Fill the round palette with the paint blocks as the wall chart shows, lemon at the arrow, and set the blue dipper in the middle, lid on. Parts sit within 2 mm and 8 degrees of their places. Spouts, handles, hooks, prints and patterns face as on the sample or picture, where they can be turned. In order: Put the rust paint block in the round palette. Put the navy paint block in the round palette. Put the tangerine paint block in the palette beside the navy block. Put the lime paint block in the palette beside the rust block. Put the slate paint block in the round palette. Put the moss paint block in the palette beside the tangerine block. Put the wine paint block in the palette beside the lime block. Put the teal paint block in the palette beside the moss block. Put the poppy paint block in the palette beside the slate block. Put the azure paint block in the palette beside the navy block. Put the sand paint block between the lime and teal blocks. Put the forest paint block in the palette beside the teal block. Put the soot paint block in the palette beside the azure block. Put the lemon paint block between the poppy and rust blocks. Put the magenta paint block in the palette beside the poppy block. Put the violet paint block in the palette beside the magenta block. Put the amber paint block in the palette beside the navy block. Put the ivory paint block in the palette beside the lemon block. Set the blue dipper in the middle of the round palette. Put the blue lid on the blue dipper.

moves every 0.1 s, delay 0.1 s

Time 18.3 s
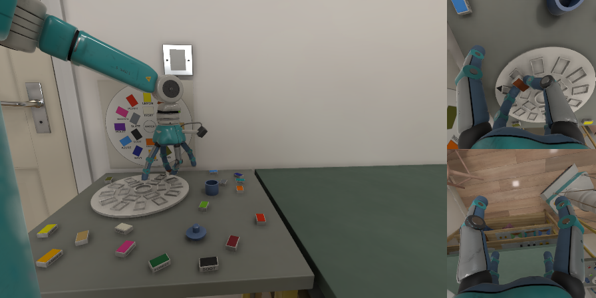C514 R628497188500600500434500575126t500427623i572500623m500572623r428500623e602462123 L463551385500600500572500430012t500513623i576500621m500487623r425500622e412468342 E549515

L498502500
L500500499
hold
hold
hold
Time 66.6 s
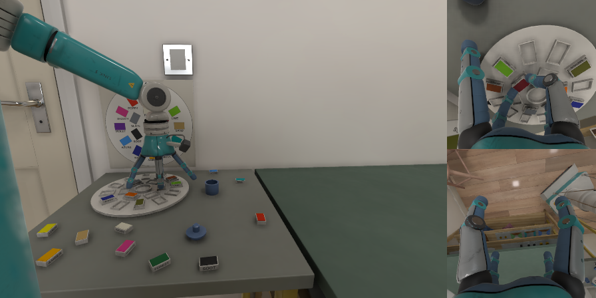C514 R628497188500600500434500575126t500427623i572500623m500572623r428500623e602462123 L459555374501600500527500404022t500517623i585500617m500482623r425500622e405468338 E549515

hold
Lt500493497m500510496
Lt500498499m500504499
Lt500501500m500499500
Lt500502500m500498500
Lt500503500m500497500
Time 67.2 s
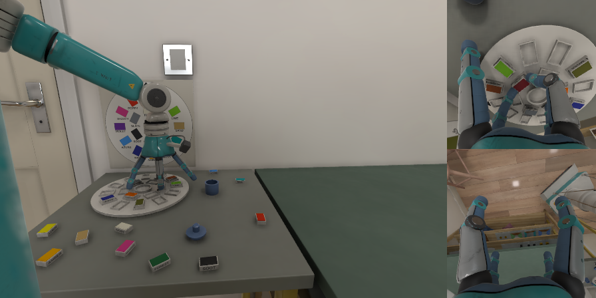C514 R628497188500600500434500575126t500427623i572500623m500572623r428500623e602462123 L459555374501600500527500404026t500519623i585500617m500480624r425500622e405468338 E549515

Lt500504500m500496500
L499497499t500507500i505500496m500493500r490500495
L500493499i506500496r485500491
L500487500i506500495r485500490
L501484501500501500500i507500494r488500491
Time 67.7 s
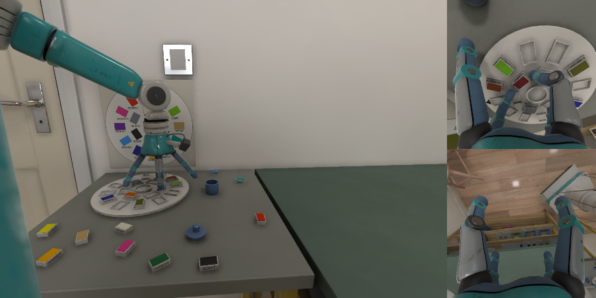C514 R628497188500600500434500575126t500427623i572500623m500572623r428500623e602462123 L459552374501600500527500404040t500526623i590500614m500473623r413500616e404466338 E549515

L508486502500502500500i506500495r492500494
L519491504500504500500i505500496r495500496
L534496508500507500500r497500497e520519515
L547498511500510500500i501500499
L555499513500512500500
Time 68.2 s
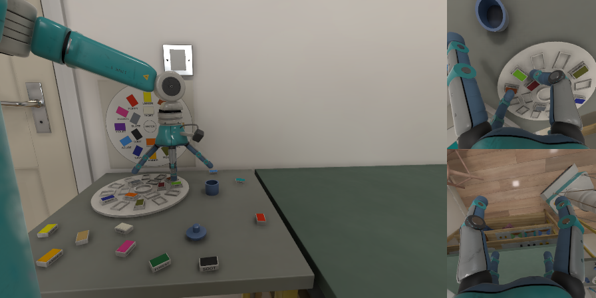C514 R628497188500600501434500575126t500427623i572500623m500572623r428500623e602461123 L473548377501600500517500401041t500527623i596500609m500473624r405500609e412473343 E549515

L559499514500513500500
L560499515501513500500
L559500514501512500500r500500501
L551503511500510500500
L540506509500509500500r500500501
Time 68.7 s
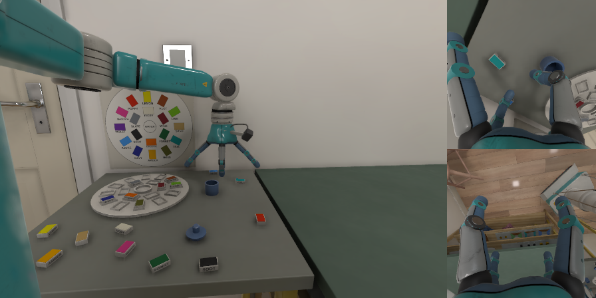C515 R628496190500600500434500575126t500427623i572500623m500572623r428500623e601461124 L505549386500600499494499400041t500527623i596500609m500473624r403500608e441487353 E549515

L524508506501506499500
L511509503
L503507501r499500499
L500503500
hold
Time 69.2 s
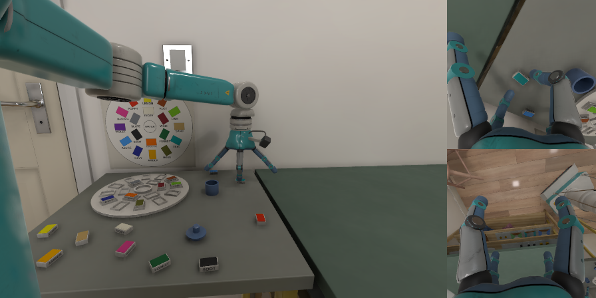C515 R628496190500600500434500575126t500427623i572500623m500572623r428500623e602461125 L512553388501600500489500401041t500527623i596500609m500473624r405500610e449490352 E549515

hold
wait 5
L500500500t500494500m500506500
L500502500
L500506500t500494500m500506500
L500509500t500494500m500506500
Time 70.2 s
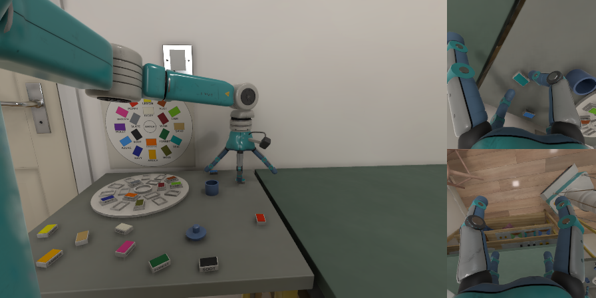C515 R628496190500600500434500575126t500427623i572500623m500572623r428500623e601461125 L512555389501600500489500401030t500521623i596500609m500478624r405500610e449491352 E549515

L500508500t500494500m500506500
L500504500t500494500m500506500
Lt500494500m500506500
Lt500494500m500506500
Lt500494500m500506500
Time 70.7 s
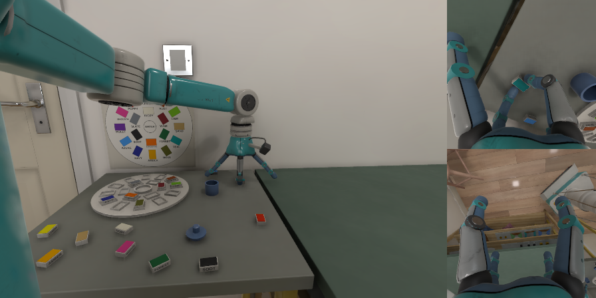C515 R628496190500600500434500575126t500427623i572500623m500572623r428500623e601461125 L512557389501600501489501401016t500514624i596500609m500484624r405500610e450492352 E549515

Lt500498499m500504498
L499498499t500495496i498500501m500509495r500500499
L499494499t500492494i495500504m500514492r503500502
L499485499t500490494i495500504m500514492r505500504
L498479498500501500500i495500504r505500504
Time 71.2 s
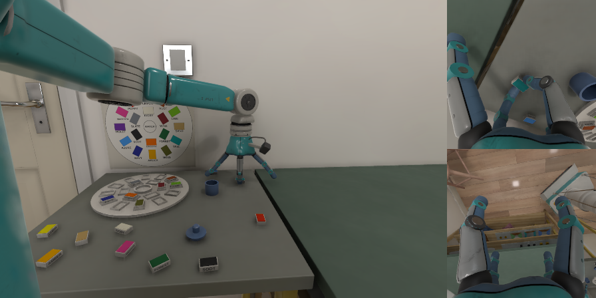C514 R628497188500600500434500575126t500427623i572500623m500572623r428500623e602462123 L512556387501600500489500401013t500512623i593500611m500486623r409500613e449491351 E549515

L491479494500504500500i495500504m500513493r504500503
L481483488500507500500i494500504
L467490480500512500500i494500504r502500501
L455495472500517500500i494500504
L448498468500520500500i494500503
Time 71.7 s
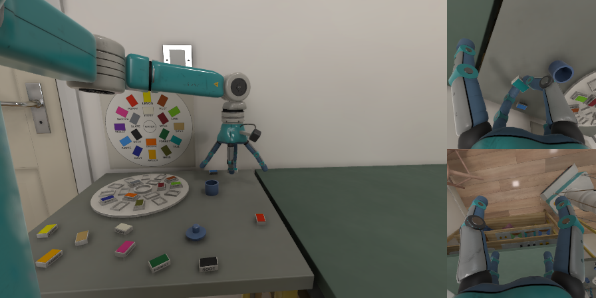C515 R628496190500600500434500575126t500427623i572500623m500572623r428500623e601461124 L501548382501600501475501403012t500512623i586500616m500486623r416500618e432484352 E549515

L446499466499521500500i494500503r498500499
L446499465499521500500i494500503
L447499466499521500500
L453502470500519500500
L462504475500515500500i497500502
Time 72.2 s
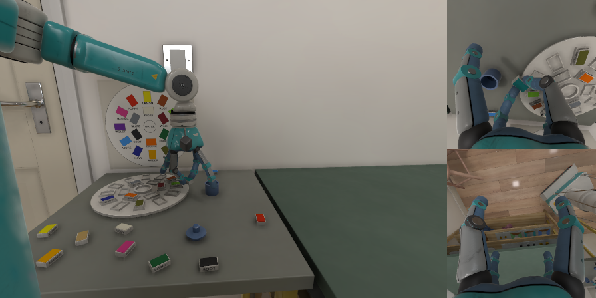C515 R628496189500600500434500575126t500427623i572500623m500572623r428500623e602461125 L470548362501600501437501422012t500512623i578500621m500486623r416500618e406466340 E549515

L476506485499509501500
L488506493499505501500
L496505498
L498502499
hold
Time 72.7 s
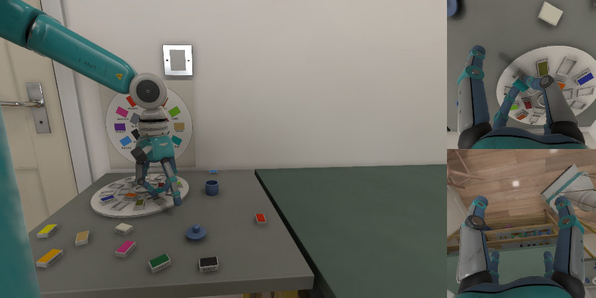C515 R628496190500600500434500575126t500427623i572500623m500572623r428500623e602461125 L463551358501600500430500429012t500512623i576500622m500486623r415500618e403462337 E549515

hold
hold
L500499500
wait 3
L500500499
L499502499500501500500
L499504499
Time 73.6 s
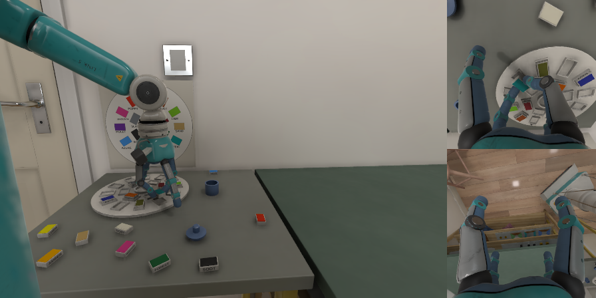C515 R628496190500600500434500575126t500427623i572500623m500572623r428500623e602461125 L463552358500600500429500429012t500512623i575500622m500486623r415500618e403463338 E549515

L499505500
L500504500
L500502500
L500501500
hold
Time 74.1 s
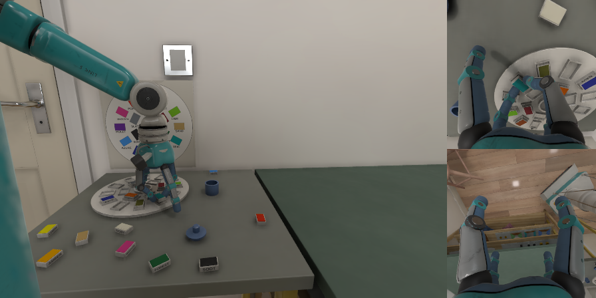C515 R628496190500600500434500575126t500427623i572500623m500572623r428500623e602461125 L463554358500600500429500429012t500512623i575500622m500487623r415500618e403464338 E549515

hold
Lt500495498m500506497
L499499499t500499500m500500501
Lt500501500m500498500
L500500500t500503499m500497500
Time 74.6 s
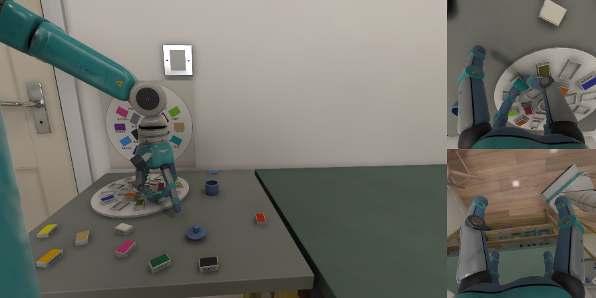C515 R628496190500600500434500575126t500427623i572500623m500572623r428500623e602461125 L463554358500600500429500429014t500513624i575500622m500486623r415500618e403464338 E549515

Lt500504499m500496500
L500499500t500509500i506500497m500492500r497500498
L500496500t500512500i512500494m500489500r493500495
L500492500i512500493r493500494
L500486500t500506500i511500493r493500495
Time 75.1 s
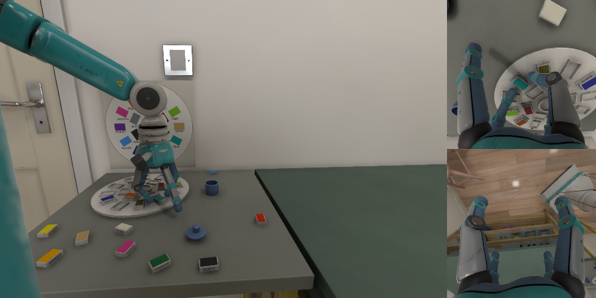C515 R628496190500600500434500575126t500427623i572500623m500572623r428500623e602461125 L463553358500600500429500429036t500525623i586500617m500476623r411500615e403464338 E549515

L502483499500499499500r494500495
L509486496500496500500i506500495r494500494
L520491493500492500500i503500497r494500495
L537496489500486500500i503500497r497500497
L550499486500480500500r497500497e530533523
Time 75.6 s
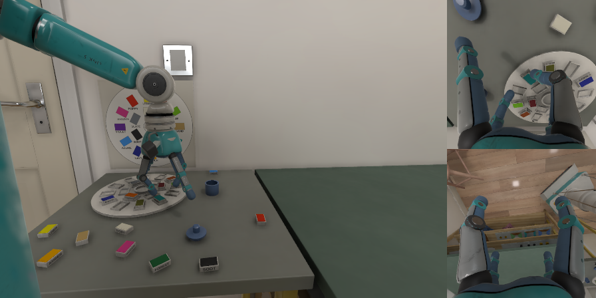C515 R628496190500600500434500575126t500427623i572500623m500572623r428500623e602461125 L472548355501600500439500421041t500528623i589500615m500473623r406500610e406467341 E549515

L557499484500477500500i505500496
L560499482500476500500
L560499481500476500500i504500497
L559500482501476500500i503500497
L553503484501478500500i503500497
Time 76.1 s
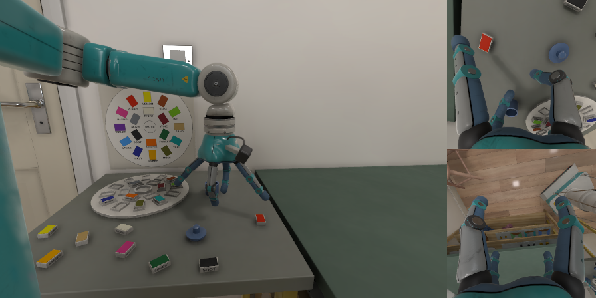C515 R628497190500600500434500575126t500427623i572500623m500572623r428500623e601461124 L505548346500600500479500402041t500528623i593500612m500473623r404500609e433486351 E549515

L543506487500483499500i503500497
L527508491500489499500i504500496
L513509495500494500500
L504507498
L501503500
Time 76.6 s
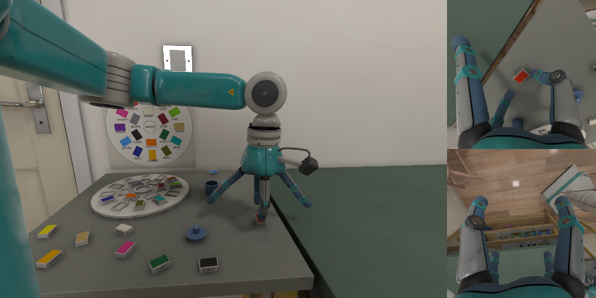C515 R628497190500600500434500575126t500427623i572500623m500572623r428500623e601461124 L518553342500600500497500400041t500528623i592500612m500473623r404500608e446493352 E549515

hold
L499499499
hold
hold
L499500500
L500501499t500496499i503500497m500505499r501500501
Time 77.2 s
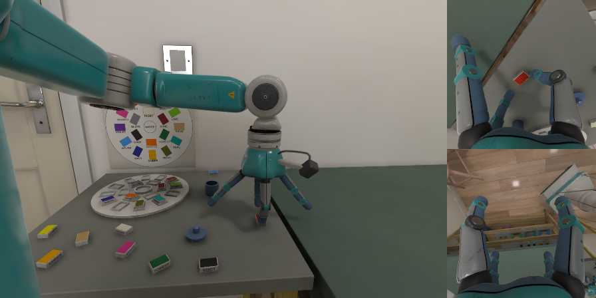C515 R628497190500600500434500575126t500427623i572500623m500572623r428500623e601461124 L518553342501600500497500400041t500528623i592500612m500473623r404500608e446494352 E549515

L500504498500499500500t500498500i504500496m500502500r499500500
L500506498t500497499i504500497m500504499r501500501
L499507499t500501500i504500496m500499500r499500500
L499507500t500501500i503500497
L499505500t500501501i502500498m500498501
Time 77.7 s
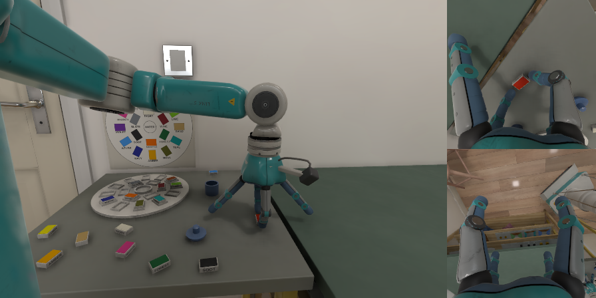C515 R628497190500600500434500575126t500427623i572500623m500572623r428500623e601461124 L518557341500600500498500400037t500526623i595500610m500475622r405500609e446496351 E549515

L499502499m500499501r499500499
L500500499
Lt500498499m500504499
Lt500494498i496500503m500509497r504500504
Lt500495498i495500504m500508497r505500504
Lt500496499i495500504r505500504
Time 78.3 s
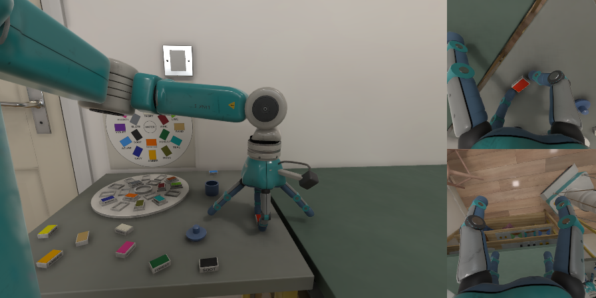C515 R628497190500600500434500575126t500427623i572500623m500572623r428500623e602461125 L518558341501600500498500400030t500522622i594500610m500479621r405500609e447496351 E549515

L499498500t500494498i495500504m500508497r505500504
Lt500494498i495500504r505500504
Li494500504m500507498r505500504
Lt500495498i494500504m500507498r506500504
Li494500504m500508497r506500504
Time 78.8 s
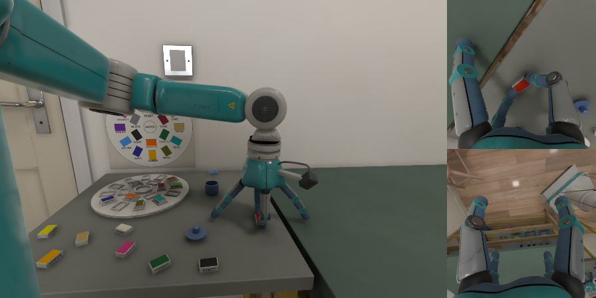C515 R628497190500600500434500575126t500427623i572500623m500572623r428500623e601461124 L518558341500600500498500400023t500519621i586500616m500483621r413500616e446496351 E549515

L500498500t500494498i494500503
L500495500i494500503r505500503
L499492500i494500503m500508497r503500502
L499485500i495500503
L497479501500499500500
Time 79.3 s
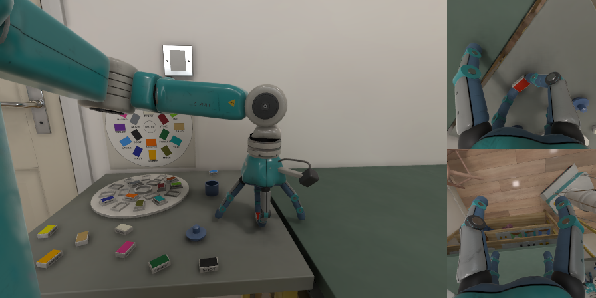C515 R628497190500600500434500575126t500427623i572500623m500572623r428500623e601461124 L518554341501600500498500400023t500519622i578500621m500483621r419500620e446494352 E549515

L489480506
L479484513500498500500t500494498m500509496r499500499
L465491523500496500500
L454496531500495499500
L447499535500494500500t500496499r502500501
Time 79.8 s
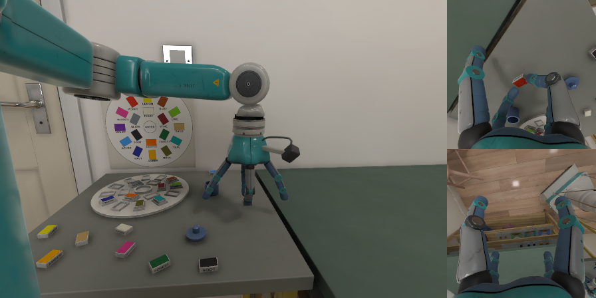C515 R628497190500600500434500575126t500427623i572500623m500572623r428500623e601461124 L504548351501600500504500400011t500514620i576500622m500490618r419500619e431486351 E549515

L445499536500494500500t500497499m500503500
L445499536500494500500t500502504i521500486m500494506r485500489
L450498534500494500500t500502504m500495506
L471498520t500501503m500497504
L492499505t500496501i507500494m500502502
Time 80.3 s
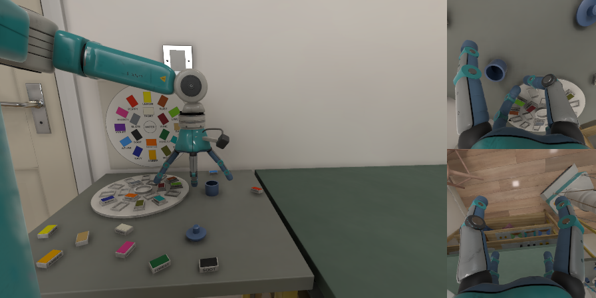C515 R628497190500600500434500575126t500427623i572500623m500572623r428500623e602461125 L479548368501600500514500401014t500514623i592500612m500487623r407500612e412474345 E549515

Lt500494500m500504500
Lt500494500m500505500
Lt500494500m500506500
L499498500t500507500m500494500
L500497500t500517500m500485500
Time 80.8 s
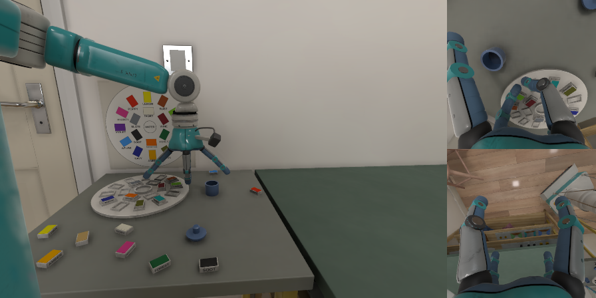C515 R628497190500600500434500575126t500427623i572500623m500572623r428500623e602461124 L478548368501600500513500401002t500507623i596500608m500492624r404500609e412474345 E549515

L500494500t500521499m500477499
L500489499t500518500m500481500
L499484499
L500482500t500505500
L500483500
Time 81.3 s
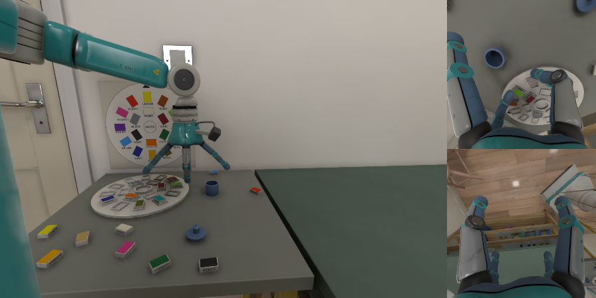C515 R628497190500600500434500575126t500427623i572500623m500572623r428500623e601461124 L478543368501600500514500401048t500531623i596500608m500470623r404500609e411472344 E549515

L500489500
L499494500
hold
hold
L504499500500498500500
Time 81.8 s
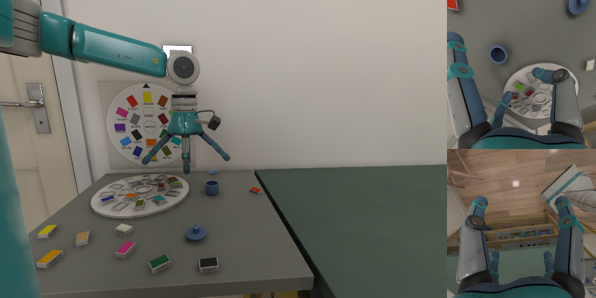C515 R628497190500600500434500575126t500427623i572500623m500572623r428500623e601461124 L478539368501600500513500401050t500531623i596500608m500468623r404500609e411470344 E549515

L512499501500495500500
L528499503500490500500
L544499505500483500500
L558502507500478500500
L564505508500476500500
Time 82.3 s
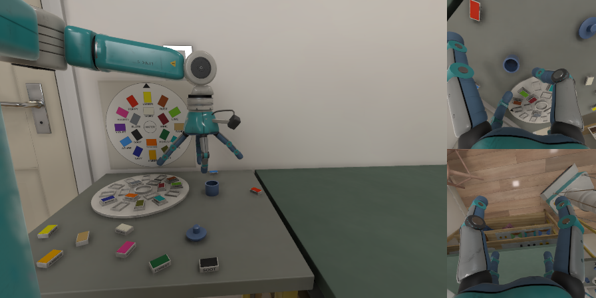C515 R628497190500600500434500575126t500427623i572500623m500572623r428500623e602461125 L493540370501600500533499406050t500531623i596500608m500468623r404500609e427481351 E549515

L560513507501477500500
L551521505501480500500
L534525503501486500500
L518523502501493499500
L506516500500497499500
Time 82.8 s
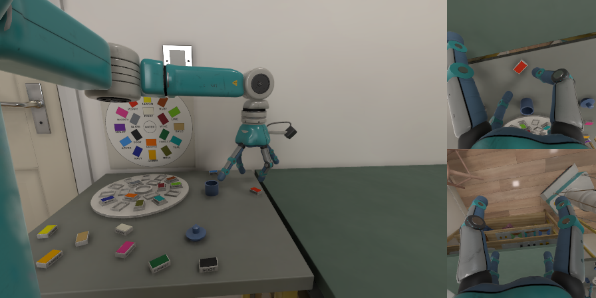C515 R628497190500600500434500575126t500427623i572500623m500572623r428500623e601461124 L520550373500600500563500423050t500532623i596500608m500468623r404500609e451492352 E549515

L501508500
L499503500
hold
hold
hold
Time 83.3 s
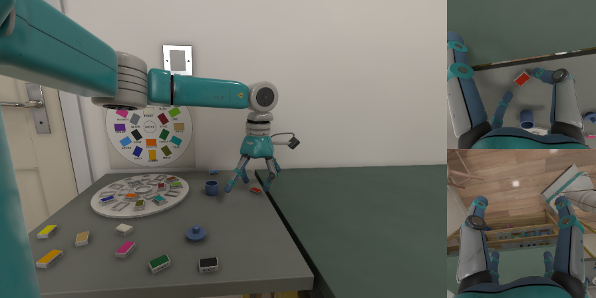C515 R628497190500600500434500575126t500427623i572500623m500572623r428500623e601461124 L521554374501600500565499424050t500531623i596500608m500468623r404500609e451494352 E549515

L499500499t500495500m500505500
L499502499500499500500
L499506498500498500500t500495500m500505500
L499509498501498500500t500495500m500505500
L499507499t500495500m500505500
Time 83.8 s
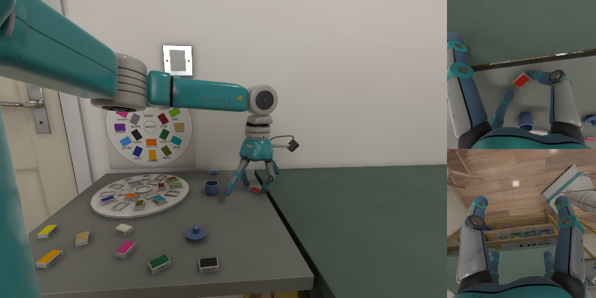C515 R628497190500600500434500575126t500427623i572500623m500572623r428500623e601461124 L520556373501600500566500425039t500526623i596500608m500474623r404500609e451495351 E549515

L500504500t500495500m500505500
Lt500495500m500505500
Lt500495500m500505500
L499500499t500495500m500505500
L499499499t500495500m500505500
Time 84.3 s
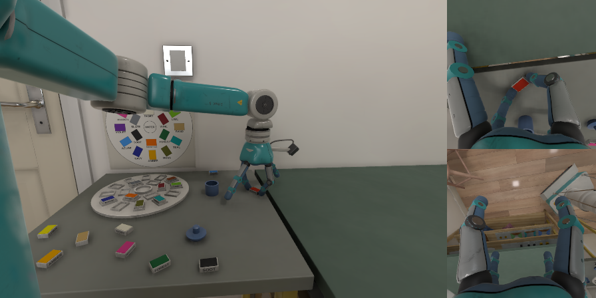C515 R628497190500600500434500575126t500427623i572500623m500572623r428500623e601461125 L521557373501600501566500425026t500518623i596500608m500480623r404500609e451495351 E549515

L499497499t500499500m500502500
L499493499t500496498i499500501m500507497r501500501
L499484500t500493496i496500503m500512494r505500504
L496477501t500491495i495500504m500514493
L486479503500502500500i495500504r505500504
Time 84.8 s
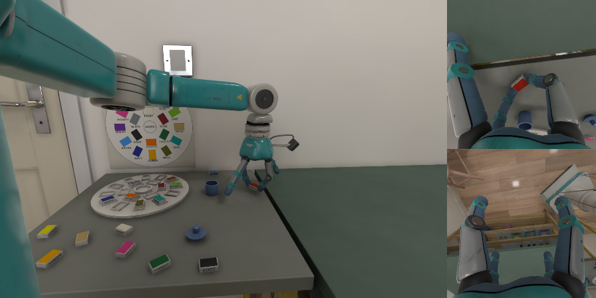C515 R628497190500600500434500575126t500427623i572500623m500572623r428500623e601461124 L519551373501600501566500425022t500517623i593500611m500481623r408500612e450493352 E549515

L473485506499505500500t500490496i495500504m500513494r505500504
L455492511499507500500t500491496i495500504r505500504
L442496514500509500500i494500504r506500504
L436498515500511500500i494500504r506500504
L434498516500512500500i494500504r506500504
